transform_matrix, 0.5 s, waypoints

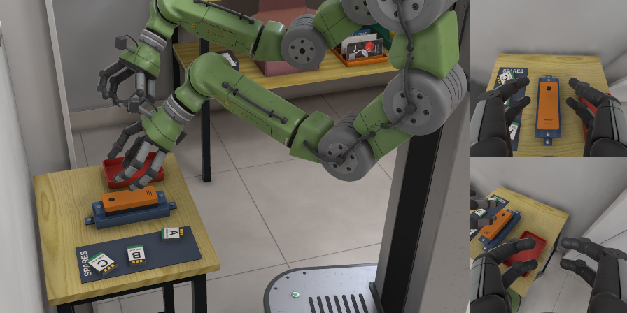R 560 -210 785, 52 48 -71, 67 -74 0, 34, tips 18 -25 130, 18 25 131, -18 25 131, -18 -25 131. L 537 0 765, 69 15 -71, 20 -98 0, 62, tips 18 39 147, 18 -39 147, -18 -39 147, -18 39 147. Base. Camera 428 1108 1552, -8 -82 -57, -100 9 1
right matrix: 0.526 0.670 0.523 0.560 0.473 -0.742 0.475 -0.210 0.707 -0.003 -0.707 0.785; gripper: 0.034; thumb: 0.018 -0.025 0.130; index: 0.018 0.025 0.131; middle: -0.018 0.025 0.131; ring: -0.018 -0.025 0.131
left matrix: 0.699 0.205 0.686 0.537 0.144 -0.979 0.145 0.000 0.701 -0.002 -0.713 0.765; gripper: 0.062; thumb: 0.018 0.039 0.147; index: 0.018 -0.039 0.147; middle: -0.018 -0.039 0.147; ring: -0.018 0.039 0.147
base: 0.000 0.000 0.000

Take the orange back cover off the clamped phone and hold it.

right gripper: 0.035
left matrix: 0.964 0.206 0.167 0.532 0.203 -0.979 0.036 -0.002 0.171 -0.001 -0.985 0.720; gripper: 0.054; thumb: 0.018 0.036 0.147; index: 0.018 -0.036 0.147; middle: -0.018 -0.036 0.147; ring: -0.018 0.036 0.147
